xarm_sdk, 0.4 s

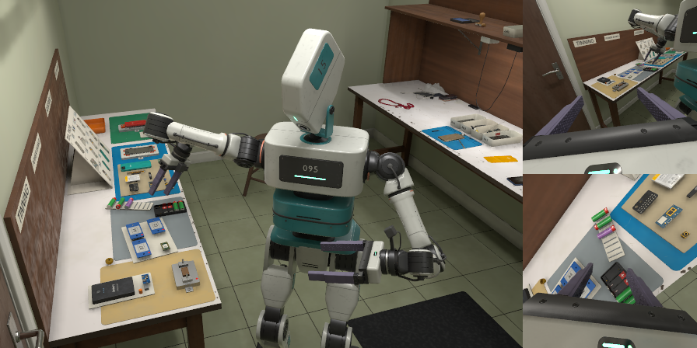R -16 -638 81, 30 -44 -84, -85 26 -45, 80. L 446 85 234, -6 -97 -22, -100 7 -3, 128. Base. Camera 1460 212 1035, -85 -24 -47, -27 96 -1
right.set_servo_cartesian([-16.2, -637.7, 80.7, -152.0, -17.4, -116.2])
right.set_gripper_position(531)
left.set_servo_cartesian([446.5, 84.7, 234.0, -172.4, -77.1, -101.4])
left.set_gripper_position(850)
base.move(0.0, 0.0, 0.0)

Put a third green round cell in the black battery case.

right.set_servo_cartesian([-9.6, -681.3, 85.9, -158.7, 2.9, -151.2])
left.set_servo_cartesian([446.5, 84.7, 234.1, -172.4, -77.1, -101.4])
